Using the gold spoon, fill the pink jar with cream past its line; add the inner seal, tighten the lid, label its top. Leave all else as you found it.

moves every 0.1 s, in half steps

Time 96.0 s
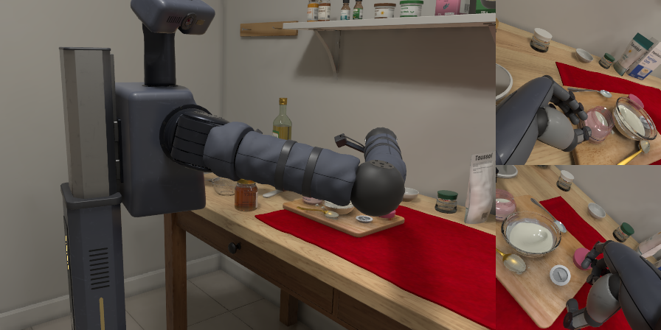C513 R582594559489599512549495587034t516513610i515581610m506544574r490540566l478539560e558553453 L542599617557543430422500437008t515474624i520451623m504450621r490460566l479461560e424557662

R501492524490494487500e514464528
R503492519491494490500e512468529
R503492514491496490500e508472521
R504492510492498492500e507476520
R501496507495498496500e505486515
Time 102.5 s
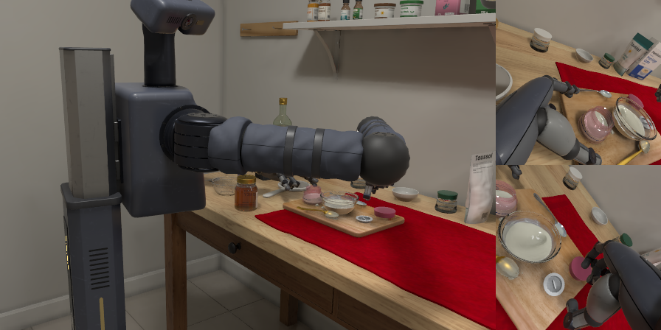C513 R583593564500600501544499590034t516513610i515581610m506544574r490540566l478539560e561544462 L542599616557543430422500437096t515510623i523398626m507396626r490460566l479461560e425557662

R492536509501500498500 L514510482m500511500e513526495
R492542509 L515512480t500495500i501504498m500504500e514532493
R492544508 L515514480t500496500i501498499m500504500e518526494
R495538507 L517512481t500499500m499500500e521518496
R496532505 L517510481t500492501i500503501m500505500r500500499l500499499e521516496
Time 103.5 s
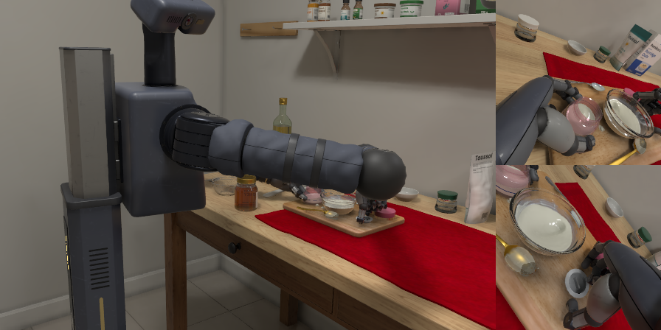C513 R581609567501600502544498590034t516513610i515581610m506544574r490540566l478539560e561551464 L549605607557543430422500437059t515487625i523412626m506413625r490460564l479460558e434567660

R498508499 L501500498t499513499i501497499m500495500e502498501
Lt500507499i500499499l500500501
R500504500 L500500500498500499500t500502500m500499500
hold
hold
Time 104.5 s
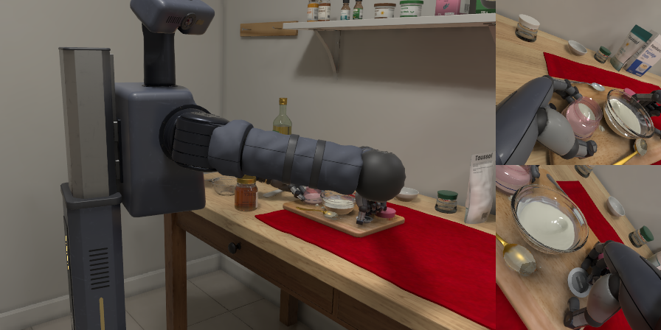C513 R581611567501600502544498590028t516517607i516577608m506544574r490540566l478539560e561552465 L549605607557543430423500437066t515494624i523413625m506412625r490460566l479461560e434567660

Rt501504499i501495500 Lt500495500i500505500m500505500
Rt501505499 Lt500495500i500505500m500505500
Rt500500499i500499500 Lt500495500i500505500m500505500
Rt500502499i500498498m500500499r500500499l500500499 Lt500501500i500505500m500499500
Rt500505499i500495498m500500497r500500497l501500497 Lt500499500i500501500m500501500
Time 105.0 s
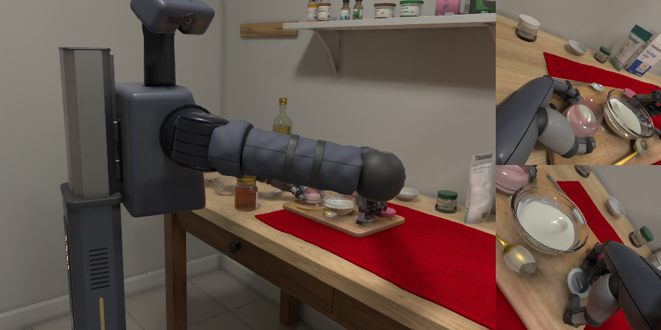C513 R581611567501600502544498590025t517519606i517574608m506544574r490540566l478539559e561552465 L549605607557543430423500437057t515490624i524420625m506416625r490460566l479461560e434567660

Rt500506499i501494498 Lt500494500i500501500m500503499r500500499l500500499
Rm500500497r500500497l501501497 Lt500489499i500503500m500505499r500500497l500500497
Rm500500497r500500497l501501497 Lt501487499i500505500m500506499l501500497
Rt500503500i500497500m500500497r500500497 Lr500500497
Rm500500497r500500497l500500498 Lt500488499i499507499m500507499r500500497l501499497
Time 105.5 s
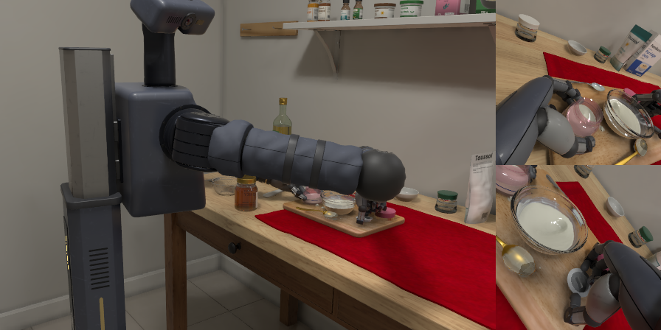C513 R581610567501600502544498590023t516520606i517573607m506544569r490540561l479540555e561552465 L549605607557543430423500437054t515488624i524420625m506417625r490460563l479461557e434567660

Rm500500497r500501498l499501499
Lr500500497
Li500506500r500500497l500500498
hold
Lr500499497l500500498
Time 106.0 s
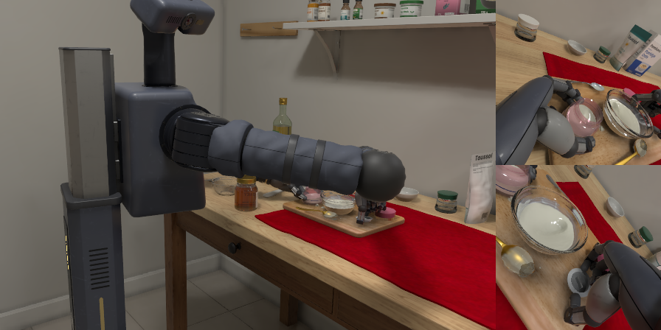C513 R581610567501600502544498590023t516520606i517573607m506544566r490541559l478541554e561552464 L549605607557542430422499437054t515488624i524420626m507417625r490460559l479460553e434567660

Rt500501500i500499500
Rt500499500i500501500
Rt499498500i500502500 Lr500499499l500499499
Rt499496500i500504500
hold
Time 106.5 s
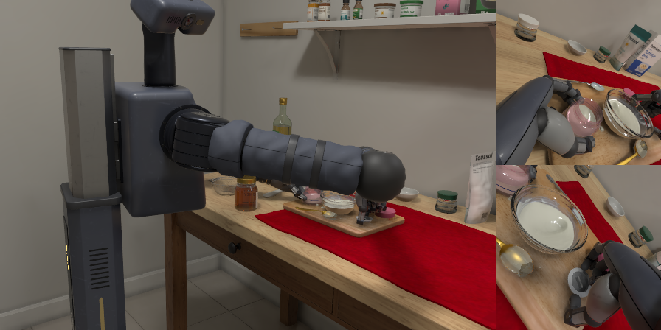C513 R581611567501600502544498590025t516519606i516575607m506544566r490541559l478541554e561552464 L549605607557542430422499437054t515488624i524420626m507417625r490459557l478459552e434567660

R500500500i499503500 Lt501488499i499506499r499499499l500499499
Rm500500503r500500502l500500502
Rt501499500m500500505r500499504
Rm500500506r500499504
R500500500m500500505r500500504l500500502
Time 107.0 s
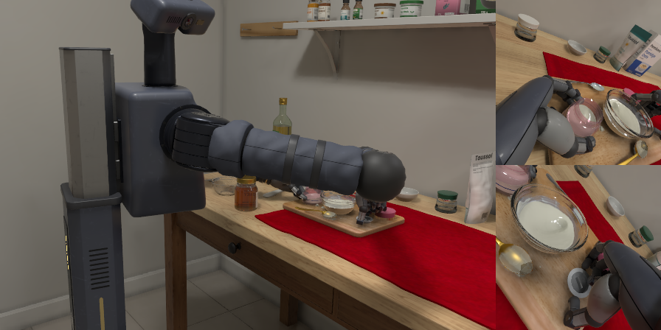C513 R581611567501600502544498590030t516516607i516578607m506543571r490540563l478541556e561552465 L549605607557542430422499437054t516488624i524421625m507417625r490458556l478458551e434567660

R500502500r500500502
Rr500500502
R500502500l501498503
hold
hold
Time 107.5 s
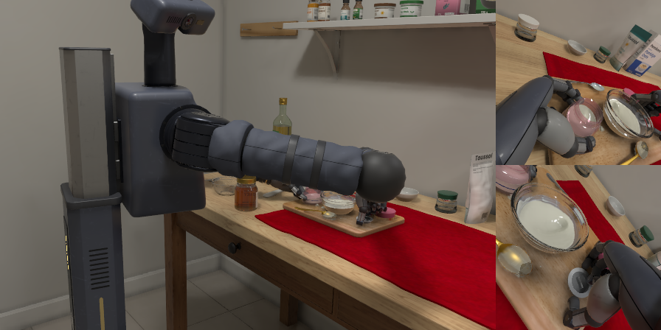C513 R581611567501600502544498590030t516516607i516578607m506543574r490540566l479539559e561552465 L549605607557542430422500437054t516488624i524421625m507417625r490458556l478458551e434567660

hold
R500502500t500505499i500495500
R501502498
hold
Rt500499500i500499500
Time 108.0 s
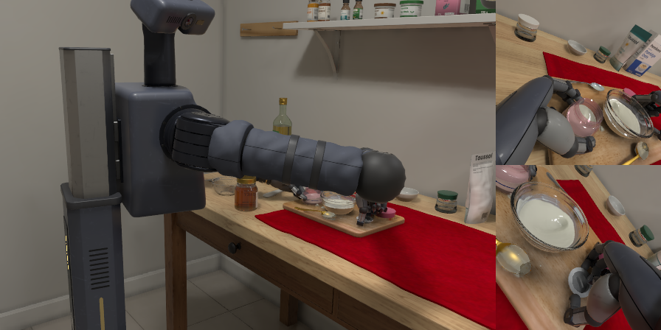C513 R581611566501600502544498590025t516519606i516575607m506543574r490540566l479539560e561552464 L549605607557542430422500437054t516488624i524421625m507417625r490458556l478458551e434567660

Rt500502500i500497499m500500499r500500499l500500499
Rt501504499i501495498m500500497r500500497l500500497
Rt501506499l501500497
Ri501495499m500500497r500500497
Rm500500497r500500497l501501497
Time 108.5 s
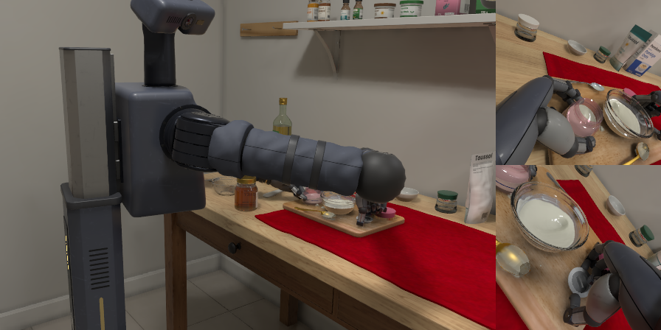C513 R581611566501600502544498590024t517520606i517574607m506544571r491540563l479539557e561552464 L549605607557542430422500437054t516488624i524421625m507417625r490458556l478458551e434567660

Rm500500497
Rt500506499i500494499m500500497r500500497
Rm500500497r500500497l500500498
hold
R500490500m500500497r499501498l500500498
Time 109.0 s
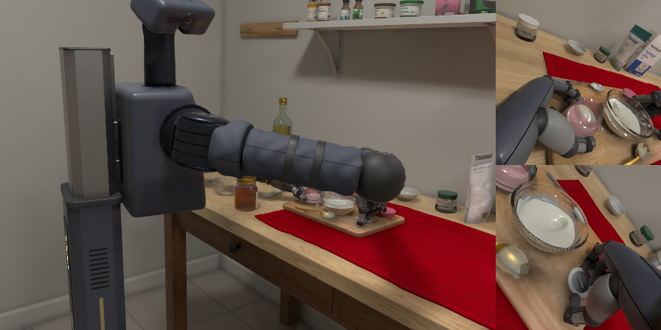C513 R581611566501600502544498590024t516520606i516574607m506544566r491540559l479540553e561552464 L549605607557542430422500437054t516488624i524421625m507417625r490458556l478458551e434567660

R500476500
R500452500
R497430503m500501498r500501499l500501499
R487422516500504500500
R472430536499508502500e508464532
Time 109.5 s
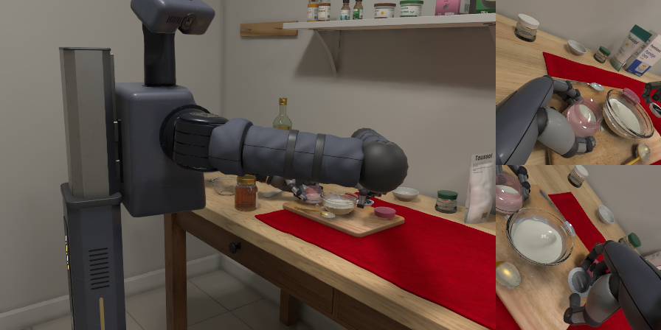C513 R580597568501600502545498589024t516520606i516574607m506544563r490541557l479541551e562547465 L549605607557542430422500437054t516488624i524421625m507417625r490458556l478458551e434567660

R456458557499510502500r500501499l500501499e510474559
R447486573498514499500e509486576
R440502579498516499500
R440504581499518502500r499502499
R440502581499518502500
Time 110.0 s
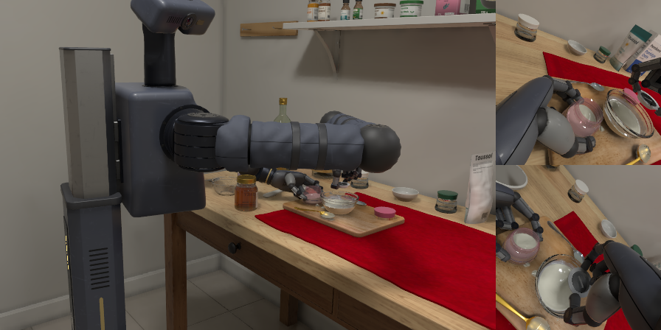C513 R566592587500600501557499582024t516520606i516574607m506545563r490542556l478542551e564543486 L549605607557542430422500437054t516488624i524421625m507417625r490458556l478458551e434567660

R440502579500516500500
R445508572500512500500e483496591 Lt499487499m500506500r500499500
R452514562500510500500
R463516545
R477514529500502500500
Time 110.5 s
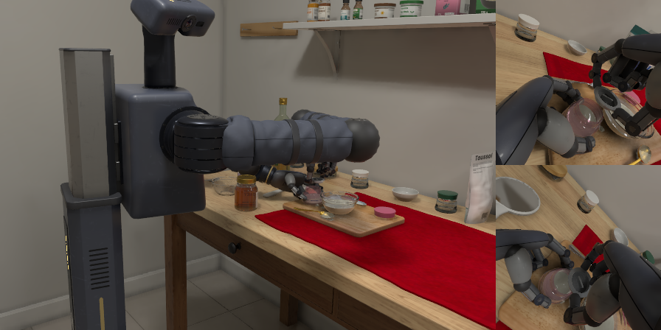C513 R552595605500600500565500576024t516520606i516574607m506545563r490543555l478542551e559544508 L549605607557542430422499437054t515488624i524421625m507417626r490457556l478458551e434567660

R490510513
hold
hold
hold
R499506497
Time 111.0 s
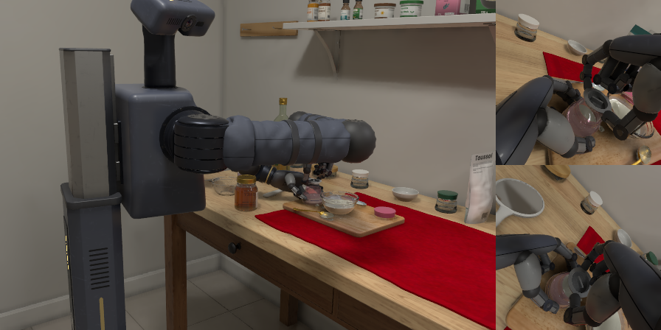C513 R550596606500600500566500575024t516520606i516574607m506545563r490543555l478542551e558545510 L549605607557542430422499437054t515488624i524420625m507417626r490457556l478458551e434567660

R497512497
R497516497
R498514499
R500512500
R500512500
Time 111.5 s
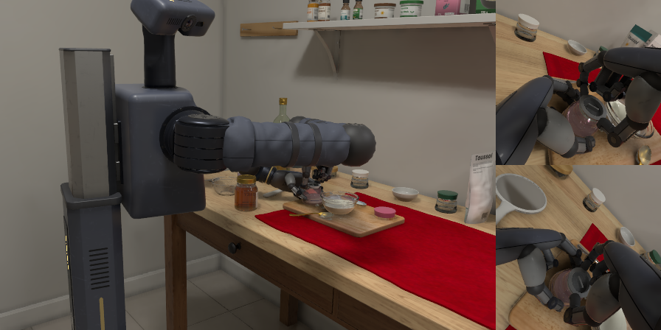C513 R550600606500600500566500575024t516520606i516574607m506545563r490543555l478542551e558547510 L549605607557542430422499437054t515488624i524420625m507417626r490457556l478458551e434567660

hold
hold
Lt501488499
hold
hold
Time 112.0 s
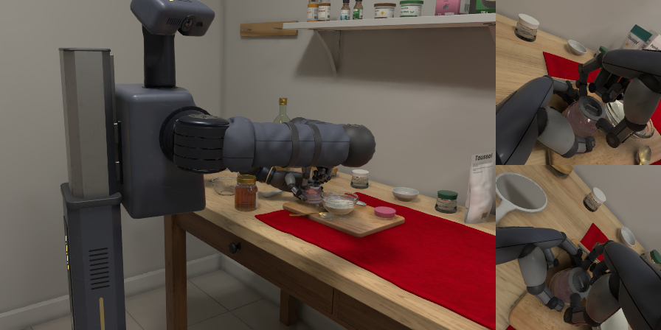C513 R550600606500600500566500575024t516520606i516574608m506545563r490543555l478542551e558547510 L549605607557542430422499437054t515488624i524420625m507417626r490457556l478458551e434567660

R500500500
hold
hold
hold
R500500500
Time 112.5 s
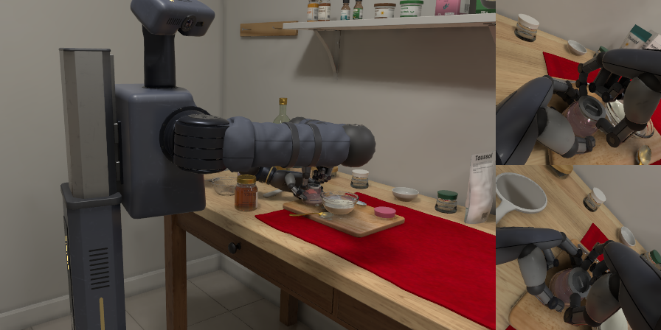C513 R550600606500600500566500575024t516520606i516574608m506545563r490543555l478542550e558547510 L549605607557542430422500437054t515488624i524420625m507417626r490457556l478458551e434567660

hold
hold
hold
Rt500503500i501495499
R500504500t500501500i500499500
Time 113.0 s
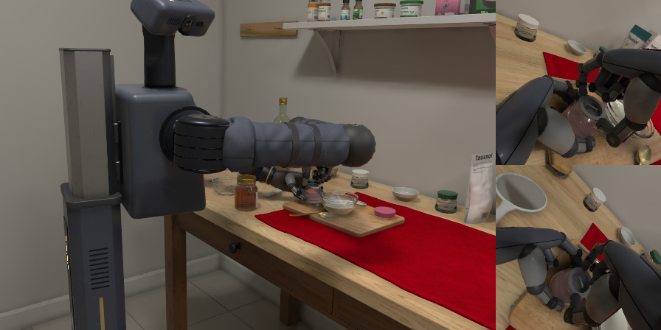C513 R550600606500600500566500576024t516520606i516574608m506545563r490543555l478542550e558547510 L549605607557542430422500437054t515488624i524420625m507417626r490457556l478458551e434567660

R500506500t499499500i500501500
Rt500498501i500502500
Rt499496502i500503500
Rt499495503i499503501
Rt499495503
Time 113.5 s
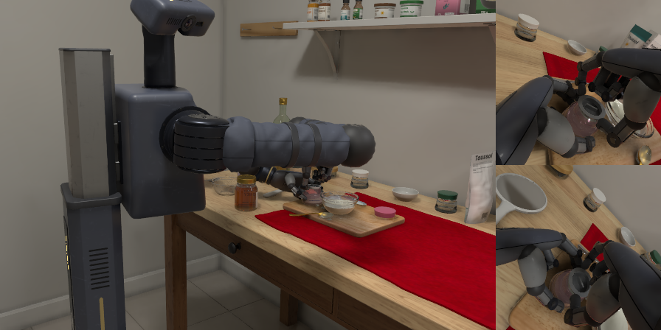C513 R550600606500600500566500576027t515519607i516578608m506545563r490543555l478542551e558547510 L549605607557542430422500437054t515488624i524420625m507417626r490457556l478458551e434567660

Rt500494503
Rt500494503
Ri500501501m500500501
Rt500499500m500499505r500499502l500499501
Rt500501499
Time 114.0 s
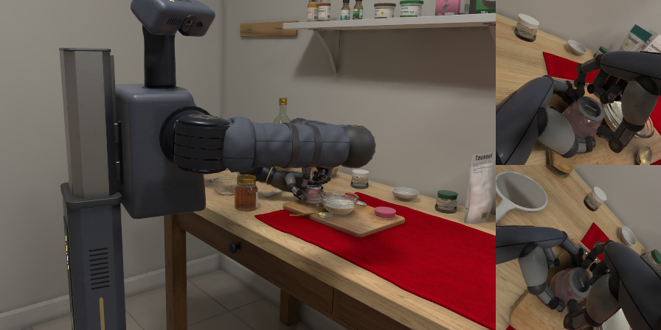C513 R550601606500600500566500576034t515513610i515580610m506544564r490543556l478541551e558547510 L549605607557542430422499437054t516488624i524420625m507417626r490457556l478458551e434567660

R500498500m500499504l500499501
R500496500m500500502r500500502l500500501
R500492500t500501500l501500501
R500490500m500500502l501500502
R501488498m500500504r500500502l501499505
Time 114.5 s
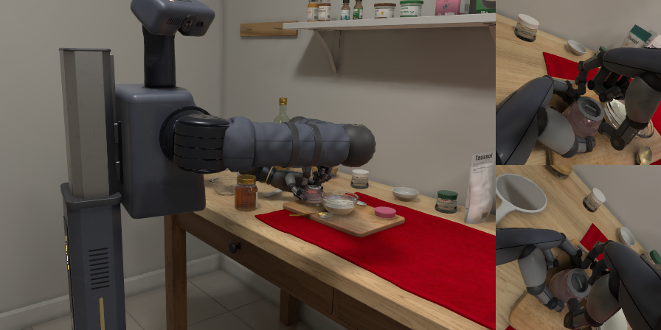C513 R550599606500600500566500576032t515515609i516580610m506544569r490542559l478541553e558547510 L549605607557542430422500437054t516488624i524420625m507417626r490457556l478458551e434567660

R501490498t500499500m500500504r500497504
R500492500m500500504r500498504
Rr500499504l500500502
Rr500500502l500500502
R500498500r500500502
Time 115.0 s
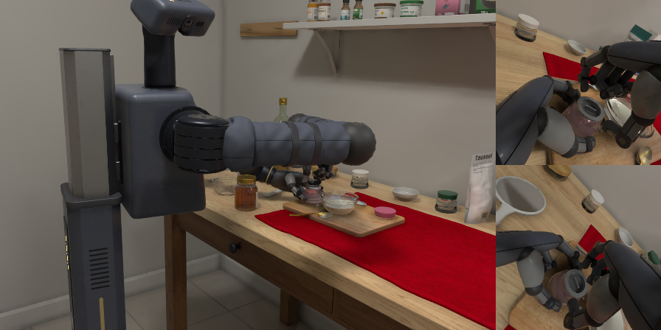C513 R550598606500600500566500576033t515514609i516580610m506543574r490540564l478540558e558546509 L549605607557542430422500437054t516488624i524420625m507417626r490457556l478458551e434567660

Rr500500502
Rl501500501
Rt500501499i500499499
R501498498501500498500t501509498i501491498
R503494497503500497500t502512498i502488498
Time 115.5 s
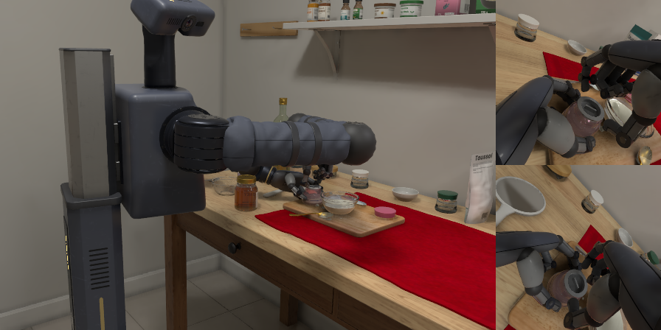C513 R550597606501600500566499576030t515516608i516578609m506543574r490540566l479540559e558546509 L549605607557542430422500437054t516488624i524420625m507417626r490457556l478458551e434567660

R503494497503500497500
Rt501502499i501494499
Ri500498500
R500502500
R500504500t500502500
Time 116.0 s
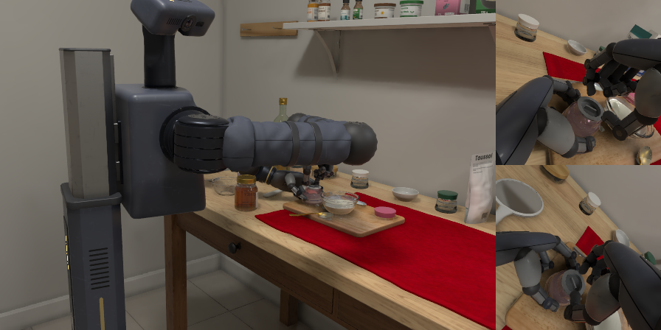C513 R550596605502600502566497575017t517523606i517567608m506543574r490540566l479540559e559546508 L549605607557542430422500437054t516488624i524420625m507417626r490457556l478458551e434567660

R500508500t499500500i500499500
R500510500t500504499i501495498m500500499r500500499l500500499
R500510500t500502500i500499500m500500501r501500500l500499500
R500510500t500504499i500497499m500500499r500500499
R500510500t500501501i499502501m500500501r500500501
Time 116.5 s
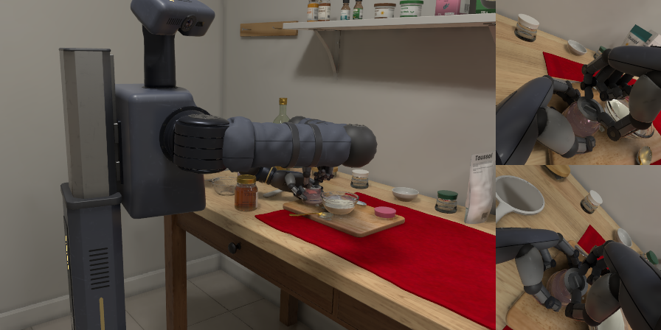C513 R550599605502600502565497576013t517527606i518565607m506543574r490540566l479539559e559547508 L549605607557542430422500437054t515488624i524420625m507417626r490457556l478458551e434567660

R500510500
Rt501499501
Ri500501500
Rt501499501
hold
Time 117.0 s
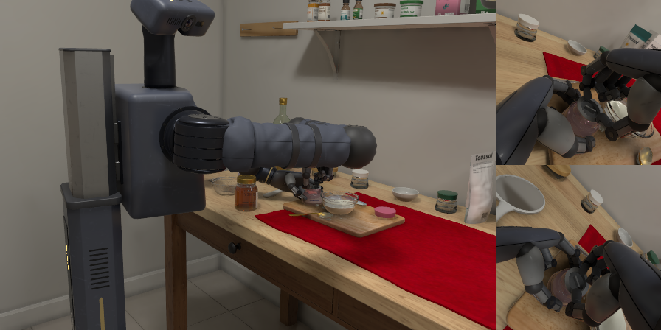C513 R550599606502600502565497576013t517527606i517566608m506543574r490540566l479539560e559547508 L549605607557542430422500437054t515488624i524420625m507417626r490457556l478458551e434567660

R501506498i500501500
R501512498t501499501i500501500
R500518500
R500520500i499501501
R500524500t501499502
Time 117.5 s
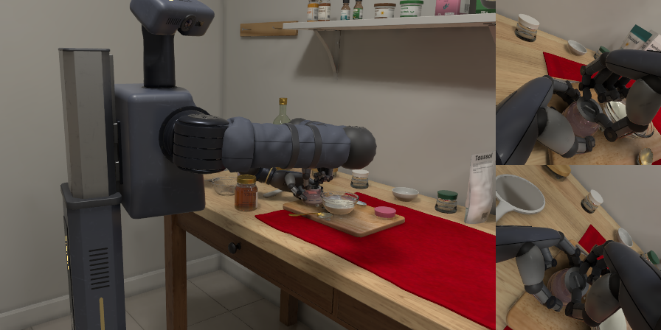C513 R550600605502600502565497576013t517527605i518567607m506543574r490540566l479539560e559548508 L549605607557542430423500437054t515488624i524420625m507417626r490457556l478458551e434567660

R500526500
R503526499i499501502
R503528499t501498503
Rt501498504
hold
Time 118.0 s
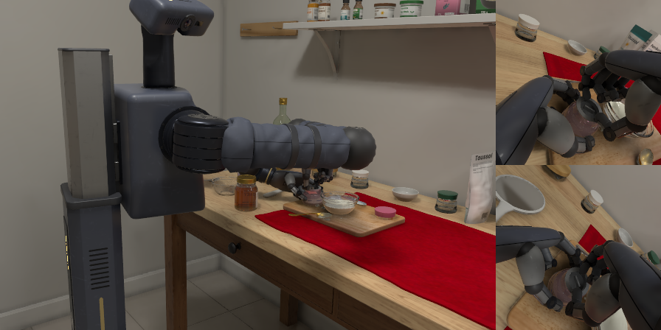C513 R550600606502600503565496576012t517528605i517567607m506543574r490540566l479539560e559548508 L549605607557542430423500437054t515487624i524420625m507417626r490457556l478458551e434567660

Ri499502502
Rt501497504
Rt502497505i499502503 Lt502489499m499508498
hold
hold
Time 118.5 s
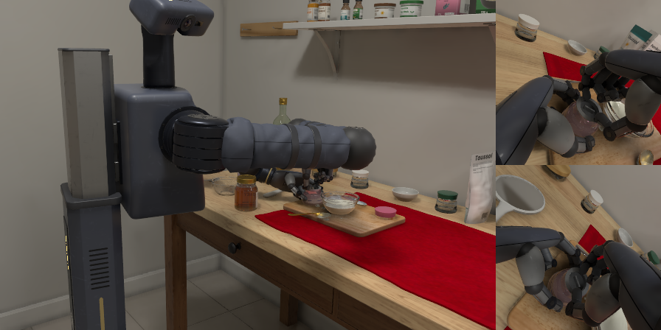C513 R550600606502600503565496576012t517528605i517566607m506543574r490540566l479539560e559548508 L549605607557542430423500437054t515487624i524420625m506417626r490457556l478458551e434567660

R501502503500500500500t502496505i499503502
R502502501t501486505i498513502
R500502500t500477509i497524509
R498484495t499469514i497525516
R504466491498500499500t498467513i500514513 Lt501487499m500506499
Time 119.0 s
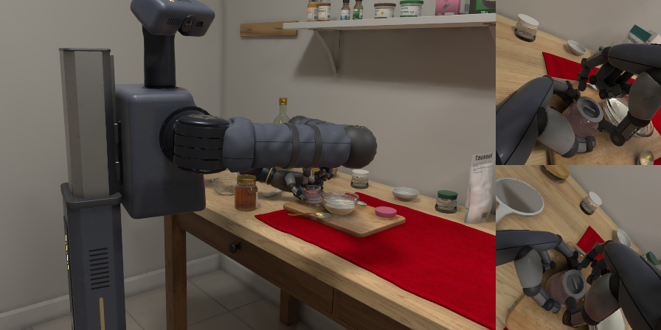C513 R550598605502600503565497576043t517508617i514590619m506543574r490540566l479539560e559547508 L549605607557542430422500437054t516488624i524421625m506418625r490457556l478458551e434567660

R528454479498494499500t499489507
R554458464499486502500t498503502i501497501
R576472450499482502500t499509502e520482428
R588484442499478502500t500505501
R592490441499476502500t500502500 L500500500
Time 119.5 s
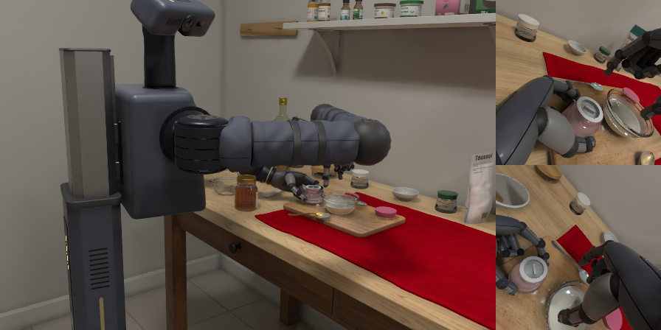C513 R566589595501600501555498583053t515500624i515593625m506543574r490540566l479539560e563542494 L549605607557542430422500437054t516488624i524421625m506417625r490457556l478458551e434567660

R592492441497478501500
R590490441498478499500
R590492443500478500500
R584508445499478502500
R572528453497482501500e499516478
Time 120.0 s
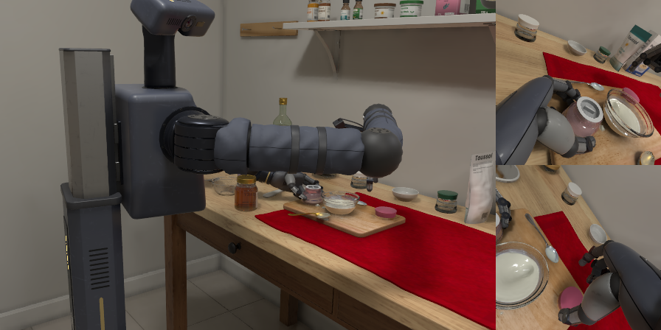C513 R590587579500600500537500593052t515501624i515592625m506543574r490540566l479539560e564545479 L549605607557542430422500437054t516488624i524421625m506417625r490457556l478458551e434567660

R544536473498488499500e498516488
R515536489e499514493
R501524498
R500506500
hold
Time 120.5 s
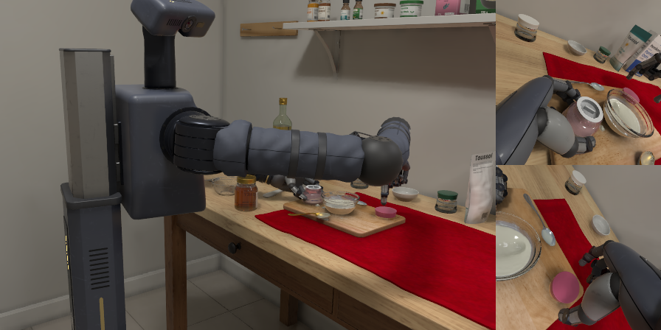C513 R596594576500600500532500595052t515501624i515592625m506543574r490540566l479539560e563548477 L549605607557542430422500437054t516488624i524421625m506417625r490457556l478458551e434567660

hold
hold
Rt500499500i501501500m500500502
Rt500496501i503506501m499503518
Rt500491500i506507501m499519539
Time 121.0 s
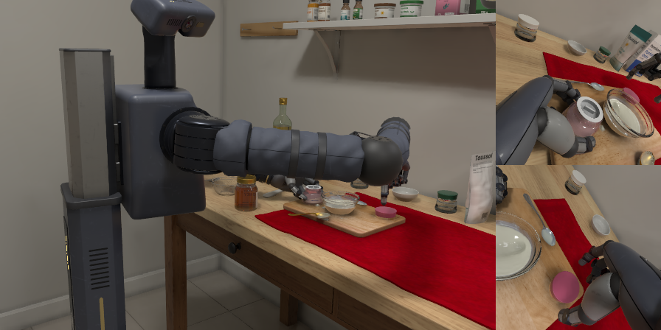C513 R596594576500600499532500595054t515499624i516595625m506543579r490540566l479539560e563548477 L549605607557542430422500437054t516488624i524421625m506417625r490457556l478458551e434567660

Rt500489499i506511499m500552546 Lt500487499
Rt500491498i506508498m501555532
Rm501540513
Rm501521501
hold
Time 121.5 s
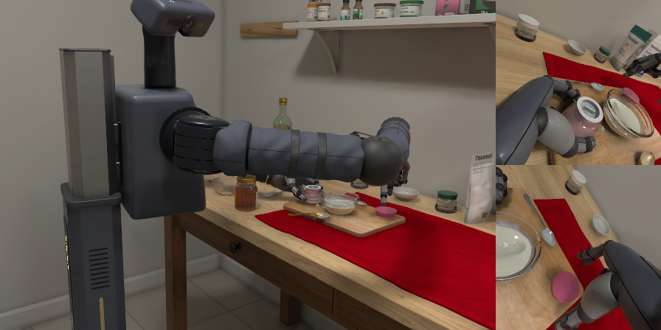C513 R596594576500600499532500595096t515488623i523603625m506602626r490540566l479539560e563548477 L549605607557542430422500437054t515488624i524421625m506417625r490457556l478458551e434567660

Rm500505499
hold
hold
hold
hold
